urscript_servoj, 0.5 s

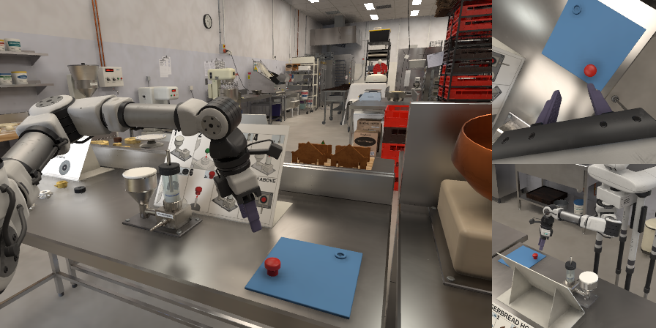R joints -54 108 79 124 82 80 -41, 675 -90 121, 27 -7 -96, -50 -86 -7, 50. Torso joints 630. Camera 219 -473 405, 73 63 -27, 65 -76 -3
servoj([-0.9482, 1.8846, 1.3709, 2.1571, 1.4370, 1.3995, -0.7213])
rq_move(139)
set_torso([0.630])

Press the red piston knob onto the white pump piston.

servoj([-0.8231, 1.8675, 1.4926, 2.1878, 1.5674, 1.3090, -1.1003])
